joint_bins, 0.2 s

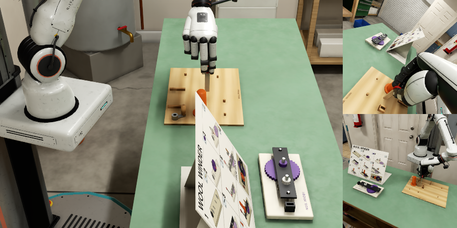R joints -52 28 93 -70 108 102, 485 295 146, 5 -14 -99, 28 -95 15, 0, tips 21 54 176, 35 74 178, 9 77 178, -15 60 80, -31 59 72. Torso joints 542. Base. Camera 880 -1082 981, -29 76 -58, 94 34 -2

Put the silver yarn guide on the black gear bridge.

143 126 124 123 125 117 0 128 128 128 128 128 128 128 128 128 128 128 128 128 128 128 128 128 128 128
